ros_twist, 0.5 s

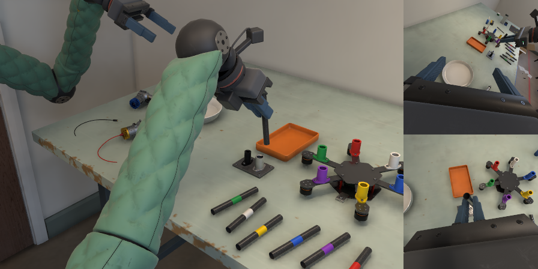R 836 71 136, 55 39 -74, 71 -68 17, 11. L 610 349 213, 82 -32 -48, -30 -95 11, 110. Camera 741 -715 511, -3 88 -48, 100 3 -1

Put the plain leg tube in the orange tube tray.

right_twist: {linear: {x: 0.031, y: 0.044, z: -0.002}, angular: {x: -0.69, y: -0.50, z: 1.05}}
right_gripper: {position: 0.000}
left_twist: {linear: {x: 0.000, y: 0.000, z: 0.000}, angular: {x: 0.00, y: 0.00, z: 0.00}}
left_gripper: {position: 0.110}
